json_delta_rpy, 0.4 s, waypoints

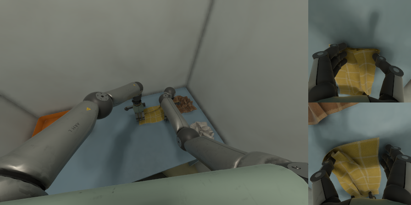R 618 -167 816, -1 2 -100, -100 -2 1, 119, tips 0 -72 143, 23 69 146, 0 65 146, -23 63 147. L 620 49 821, -2 -1 -100, 99 13 -2, 64, tips 0 42 145, 23 -40 147, 0 -40 147, -23 -40 147. Base. Head -7 52. Camera 132 -10 1589, 61 -7 -79, -12 -99 0

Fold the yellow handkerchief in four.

{"right": {"position": {"x": 0.5, "y": 0.3, "z": -1.0}, "grip": 0.79, "thumb": {"thumb_x": 0.0, "thumb_y": 8.6, "thumb_z": 3.1}, "index": {"index_x": 0.0, "index_y": -4.2, "index_z": 1.1}, "middle": {"middle_x": 0.0, "middle_y": -0.6, "middle_z": 0.0}, "ring": {"ring_x": 0.0, "ring_y": 0.9, "ring_z": -0.1}}, "left": {"position": {"x": -0.1, "y": 0.1, "z": 0.1}, "thumb": {"thumb_x": 0.0, "thumb_y": -0.2, "thumb_z": 0.7}, "index": {"index_x": 0.0, "index_y": -0.4, "index_z": 0.0}, "middle": {"middle_x": 0.0, "middle_y": -0.4, "middle_z": 0.0}, "ring": {"ring_x": 0.0, "ring_y": 0.2, "ring_z": 0.0}}, "base": {"forward": -0.2, "left": 0.8, "turn_left": 0.0}, "head": {"pan": 0.2, "tilt": 0.0}}
